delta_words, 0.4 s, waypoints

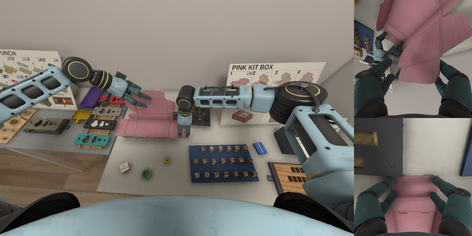R 35 551 314, 0 100 -1, -3 -1 -100, 72, tips 19 -44 131, 19 45 131, -19 44 131, -19 -44 130. L -154 379 368, 61 75 24, -57 21 79, 81, tips 19 49 131, 19 -49 131, -19 -49 131, -19 49 131. Base. Head 0 56. Camera 566, 0 83 56, 100 0 0

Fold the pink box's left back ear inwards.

R down 10 near 1 tipaway 1 close 15t500501501i500497500m500498501r500503501 L left 92 down 8 away 33 tipnear 5 ccw 2 tipright 1 close 1t500500500i500501500m500501500r500499500 B500500500 E500499
